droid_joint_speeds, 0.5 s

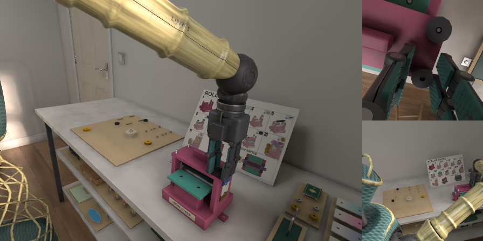R joints 125 41 29 73 -52 -67 -20, 871 -496 169, 1 0 -100, 51 -86 1, 30. Torso joints 617. Base. Camera 635 -856 442, 30 89 -35, 95 -29 7

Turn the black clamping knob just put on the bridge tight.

[0.03, 0.06, -0.03, 0.03, -0.03, 0.00, -0.03, 0.73, 0.003, 0.000, 0.000, 0.002]
